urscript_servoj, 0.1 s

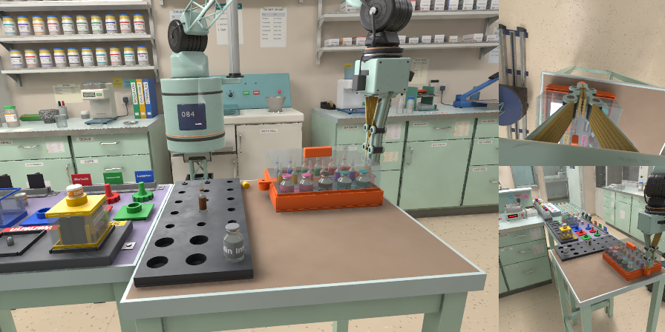R joints -33 62 74 0 44 -56, 830 515 89, 0 -1 -100, 100 -1 0, 0. Torso joints 264. Base. Camera 1572 137 306, -96 8 -29, 9 100 -3
servoj([-0.5736, 1.0844, 1.2928, -0.0068, 0.7695, -0.9841])
rq_move(255)
set_torso([0.264])
set_base([0.000, 0.000, 0.0000])

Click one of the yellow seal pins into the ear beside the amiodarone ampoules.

servoj([-0.5735, 1.1011, 1.2876, -0.0064, 0.7576, -0.9842])
set_base([0.000, 0.000, 0.0003])
